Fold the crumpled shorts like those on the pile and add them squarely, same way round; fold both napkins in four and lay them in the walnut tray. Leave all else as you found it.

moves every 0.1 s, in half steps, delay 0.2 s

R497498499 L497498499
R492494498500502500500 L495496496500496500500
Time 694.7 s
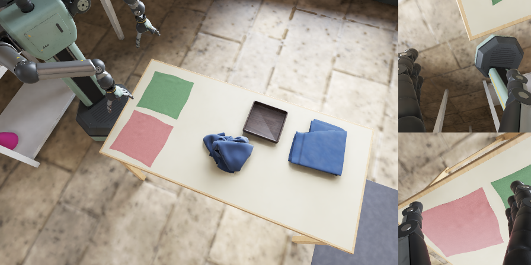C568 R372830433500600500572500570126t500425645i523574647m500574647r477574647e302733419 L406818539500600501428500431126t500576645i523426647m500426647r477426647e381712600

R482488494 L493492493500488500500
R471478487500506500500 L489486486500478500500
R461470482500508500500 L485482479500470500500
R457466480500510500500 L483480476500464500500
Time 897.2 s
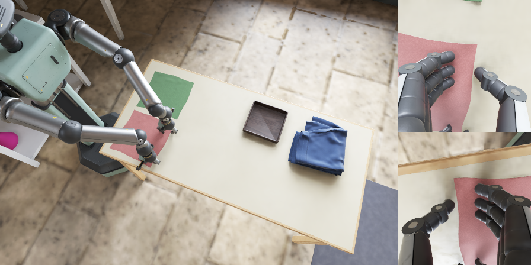C568 R418856354494600503410493542030t500475645i523523646m500523647r477523647e354749355 L440856400494600503590507458029t500524645i523477646m500477646r477477646e399749448

R494506501 Lt500502501
hold
Rt500499501
Lt500503501
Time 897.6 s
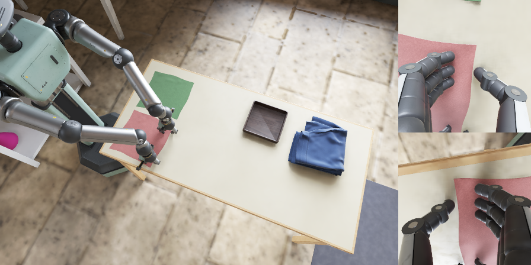C568 R418856354494600503410494542029t500476644i523523646m500523647r477523647e354750355 L441856400494600503591506458028t500523644i523477646m500477646r477477646e399750448

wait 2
Rt500498501 Lt500504502
hold
Rt500497502
Lt500505502
hold
L495504503500500500500
R492504502499500498500t500497501 L495504503499500498500
R492504502498500497500 L496506505498500497500
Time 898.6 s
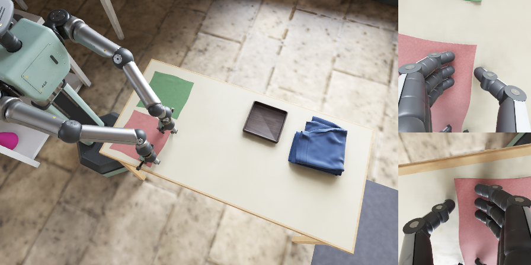C568 R418856354495600503410494542029t500476645i523523646m500523647r477523647e354750355 L440856400495600503591506458029t500524645i523477646m500477646r477477646e399750448

R494504501498500497500t500497501 L495504503498500497500t500505501
Rt500497501 L495504503498500497500
R496504500500500500500 Lt500505501
L499502503
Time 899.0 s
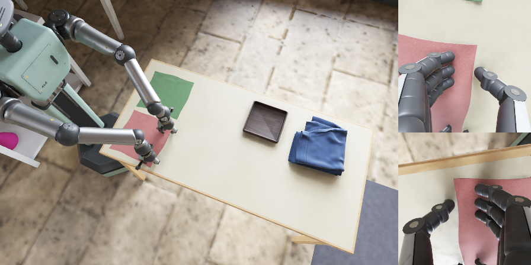C568 R418856354498600501409497542030t500476645i523523646m500523647r477523647e353748351 L440857400498600501591503458029t500524645i523477646m500477646r477477646e401748451

Lt500505501
hold
L497502502
Rt500497500
R496504500499500498500 L498502501500500500500
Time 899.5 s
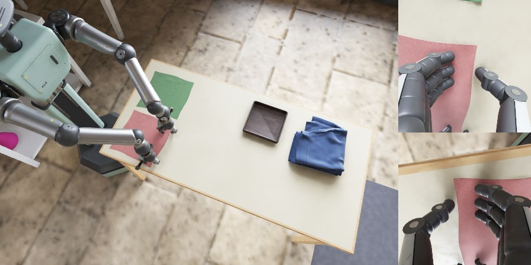C568 R418856354498600501409498542029t500476645i523523646m500523647r477523647e352748351 L440857400498600501591502458030t500525645i523477646m500477646r477477646e402748452

R496504500498500497500 L498504501499500498500t500503501
R496504500497500495500 L497504502497500495500
R497504502497500495500 L497504502497500495500
R497504502497500495500t500501500 L498504501498500497500i500500501
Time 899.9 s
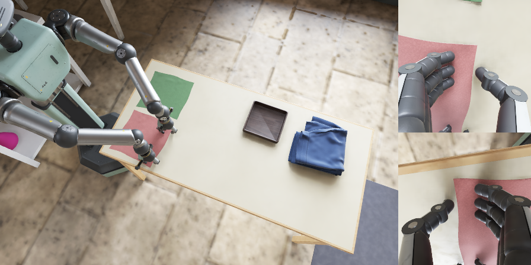C568 R417857354500600500409500542031t500474645i523523646m500523646r477522646e352748349 L440857400500600500591500458031t500526645i523477646m500477646r477477646e402748453

Ri500500501 Lt500498499
Rt500502500r500501501 L498504501499500498500t500497499
Rm500501501
Lm500499501
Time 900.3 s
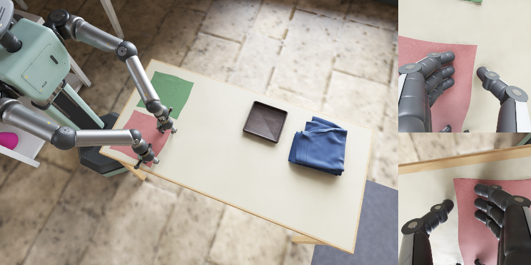C568 R417856354502600499409503542031t500474645i523523646m500522646r477522646e351747346 L440857400502600499591498458032t500527646i523477646m500477646r477477646e403747455

Rr500502501
Lt500499500
Rt500504500i500497500m500497500r500497500 Lt500496500i500503501m500503501r500503501
Rt500505500i500495500m500495500r500495500 Lt500495500i500504500m500505500r500504500
Rt500505500i500495500m500495500 L498504501t500495500i500505500m500505500r500505500
R499504498t500505500i500495500m500495500r500495500 Lt500495500i500505500m500506500r500506500
